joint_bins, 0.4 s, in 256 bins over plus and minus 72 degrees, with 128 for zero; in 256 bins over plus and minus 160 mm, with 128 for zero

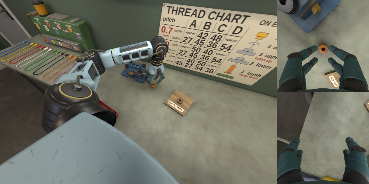R joints 168 50 -147 116 -47 87 172, 376 -250 269, -1 0 -100, 66 75 -1, 112, tips 19 -66 131, 19 66 131, -19 66 131, -19 -66 131. L joints 53 60 -50 103 -106 100 13, 467 309 55, 0 0 -100, 92 -39 0, 27, tips 19 21 131, 19 -22 131, -19 -22 131, -19 22 131. Torso joints 683. Base. Head 47 52. Camera 104 55 515, 42 44 -79, 73 -68 0

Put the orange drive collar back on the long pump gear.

128 128 128 128 128 128 128 255 128 128 128 128 128 128 128 128 128 128 128 128 128 128 128 128 128 128 128 62 128 128 128 128 128 128 128 128 128 128 128 128 128 128 128 128 128 128
